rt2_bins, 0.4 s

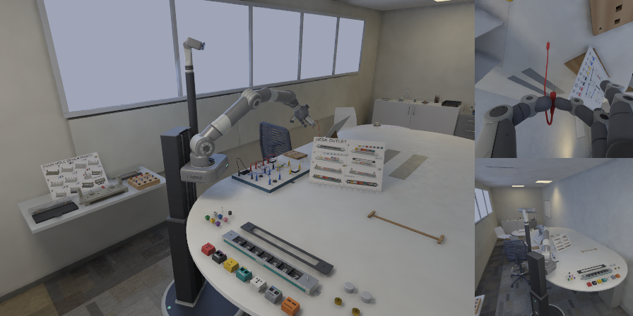R 631 656 294, 61 29 -73, -44 90 0, 4, tips 0 -16 159, 30 94 176, 0 11 161, -30 94 177. Base. Camera 686 -1408 798, -27 90 -35, 96 28 -2

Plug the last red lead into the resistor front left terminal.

0 128 128 128 128 128 128 255 128 128 128 128 128 128 128 128 128 128 128 128 128 128 128
